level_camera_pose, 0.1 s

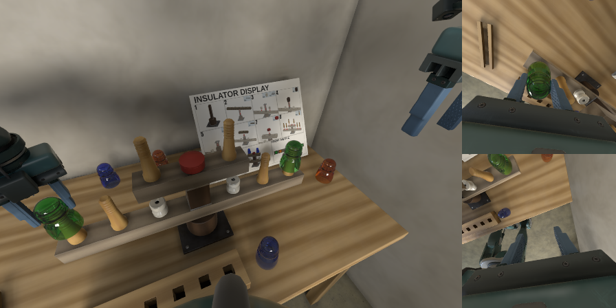R 298 157 257, 0 100 1, 97 0 24, 59. L -336 323 220, 1 100 0, 72 -1 69, 46. Base. Head 0 40. Camera 533, 0 64 76, 100 0 0
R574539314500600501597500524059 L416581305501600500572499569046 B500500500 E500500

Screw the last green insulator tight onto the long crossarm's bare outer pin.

L416581305501600500596499528037 E501501
